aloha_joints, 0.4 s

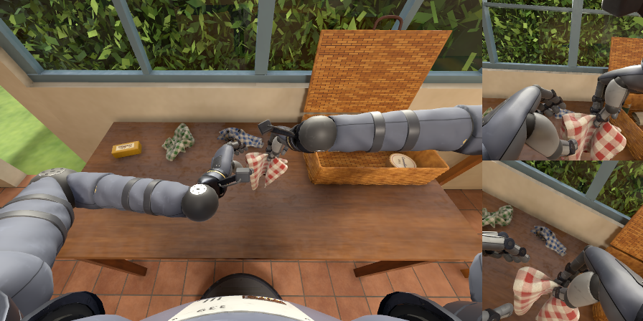R joints 96 45 -108 124 47 -61 99, 497 -88 252, 0 26 -97, 100 0 0, 1, tips 14 33 125, 20 49 125, 4 50 125, -12 48 122, -27 49 109. L joints 60 33 -92 133 -10 -82 129, 462 -16 265, 43 -60 -67, -90 -29 -31, 56, tips 15 -12 124, 21 -82 126, 4 -82 125, -13 -83 122, -28 -85 109. Torso joints 788. Base. Head 0 52. Camera 125 0 692, 62 0 -79, 0 -100 0
[1.043, 0.583, -1.604, 2.327, -0.173, -1.438, 2.245, 0.58, 0.015, -0.012, 0.124, 0.021, -0.082, 0.126, 0.004, -0.082, 0.125, -0.013, -0.083, 0.122, -0.028, -0.085, 0.109, 1.684, 0.786, -1.880, 2.173, 0.820, -1.066, 1.732, 0.01, 0.014, 0.033, 0.125, 0.020, 0.049, 0.125, 0.004, 0.050, 0.125, -0.012, 0.048, 0.122, -0.027, 0.049, 0.109, 0.788, 0.000, 0.000, 0.000, 0.001, 0.907]

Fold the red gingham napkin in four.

[1.023, 0.545, -1.609, 2.263, -0.195, -1.412, 2.251, 0.58, 0.015, -0.012, 0.124, 0.021, -0.082, 0.126, 0.004, -0.083, 0.125, -0.013, -0.083, 0.122, -0.028, -0.085, 0.109, 1.684, 0.785, -1.880, 2.173, 0.820, -1.066, 1.732, 0.00, 0.017, 0.052, 0.119, 0.020, 0.039, 0.121, 0.005, 0.046, 0.123, -0.012, 0.047, 0.122, -0.027, 0.050, 0.109, 0.788, 0.000, 0.000, 0.000, 0.001, 0.907]
